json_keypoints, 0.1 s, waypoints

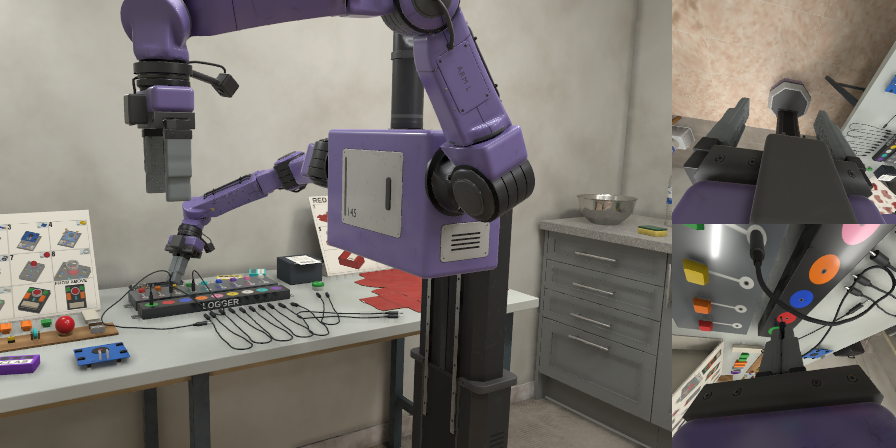R 314 -702 88, 44 33 -84, -57 82 2, 5. L 536 150 429, 0 0 -100, 0 -100 0, 94. Base. Camera 722 899 503, -49 -85 -16, -87 50 1
{"right": {"points": [262.1, -741.5, 188.9, 321.6, -712.3, 88.1, 307.1, -691.6, 88.7]}, "left": {"points": [536.0, 150.3, 548.9, 536.1, 93.4, 428.8, 536.1, 207.4, 428.9]}, "base": [0.0, 0.0, 0.000]}

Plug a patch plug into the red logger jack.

{"right": {"points": [272.6, -724.3, 185.0, 331.0, -693.6, 84.2, 319.5, -676.9, 84.7]}, "left": {"points": [536.4, 150.9, 548.5, 536.4, 94.0, 428.5, 536.4, 208.0, 428.6]}}
